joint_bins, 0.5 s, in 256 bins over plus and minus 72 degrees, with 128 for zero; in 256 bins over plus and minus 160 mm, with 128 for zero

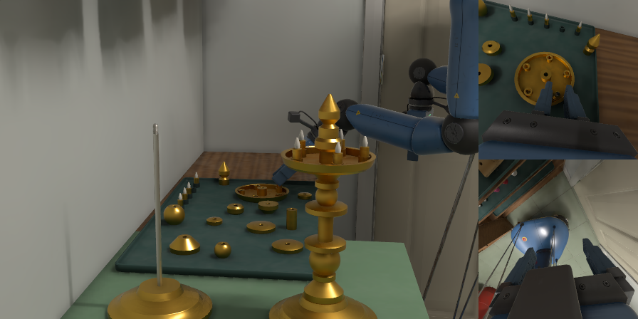R joints 0 -26 132 0 -106 0, 272 -215 843, 0 0 -100, 0 -100 0, 94. L joints -21 -8 103 -34 -64 -129, 510 168 828, 65 28 -71, 40 -92 0, 25. Torso joints 693. Base. Camera -180 1589 1230, 48 -85 -22, -87 -49 0

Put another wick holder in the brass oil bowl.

128 128 128 128 128 128 255 144 139 124 137 129 111 80 128 128 128 128
